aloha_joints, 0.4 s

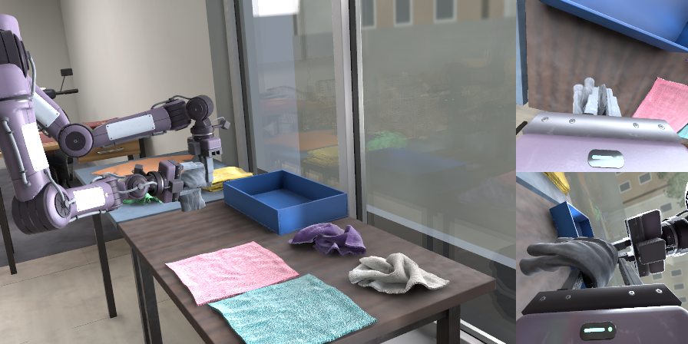R joints 4 11 -55 89 39 -6 116, 543 30 172, 97 24 -10, 16 -21 96, 63. L joints 33 -13 -9 67 -26 -103 -128, 581 44 160, 0 0 -100, 21 -98 0, 12. Torso joints 848. Base. Camera 46 -1353 544, 44 87 -25, 88 -47 -8
[0.575, -0.221, -0.153, 1.176, -0.457, -1.800, -2.237, 0.11, 0.062, 0.186, -0.961, 1.558, 0.689, -0.101, 2.021, 0.57, 0.848, 0.000, 0.000, 0.000]

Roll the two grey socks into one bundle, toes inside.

[0.574, -0.221, -0.152, 1.178, -0.457, -1.801, -2.237, 0.06, -0.070, 0.272, -0.993, 1.726, 0.752, -0.079, 1.957, 0.57, 0.848, 0.000, 0.000, 0.000]
